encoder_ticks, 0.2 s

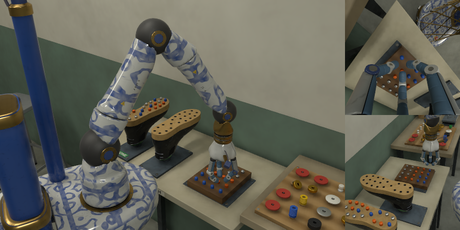R joints -10 28 -18 121 15 34 -146, 445 -34 96, -1 0 -100, -61 79 1, 20, tips 0 -18 147, 16 9 146, -15 9 146. Torso joints 536. Base. Camera -112 -859 862, 37 80 -47, 90 -43 -2
1933,2366,1847,3421,2216,2434,391,20,0,-18,147,16,9,146,-15,9,146,536,0,0,2048

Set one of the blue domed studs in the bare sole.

1942,2399,1858,3419,2236,2404,375,20,0,-18,147,16,9,147,-16,9,147,536,0,0,2048
